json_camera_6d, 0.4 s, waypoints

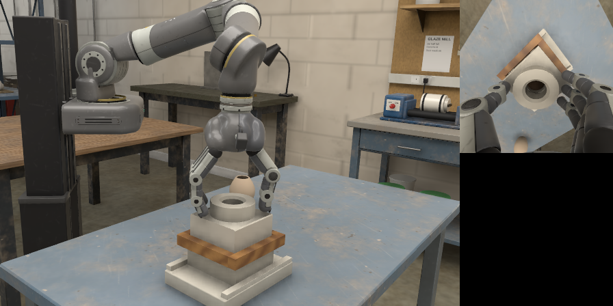R 5 93 870, -4 97 22, -100 -2 -7, 102, tips 0 -64 176, 30 56 178, 0 61 179, -30 57 178. Base. Camera 459, 3 -97 -23
{"arm": {"position": [0.005, 0.093, 0.870], "rotation": [0.059, 0.226, -0.972, -0.998, -0.022, -0.065], "gripper": 0.102, "thumb": [0.000, -0.064, 0.176], "index": [0.030, 0.056, 0.178], "middle": [0.000, 0.061, 0.179], "ring": [-0.030, 0.057, 0.178]}, "base": [0.000, 0.000, 0.000]}

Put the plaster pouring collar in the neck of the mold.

{"arm": {"position": [0.005, 0.072, 0.865], "rotation": [0.059, 0.226, -0.972, -0.998, -0.022, -0.065], "gripper": 0.114, "thumb": [0.000, -0.070, 0.176], "index": [0.030, 0.066, 0.178], "middle": [0.000, 0.068, 0.179], "ring": [-0.030, 0.067, 0.178]}, "base": [0.000, 0.000, 0.000]}
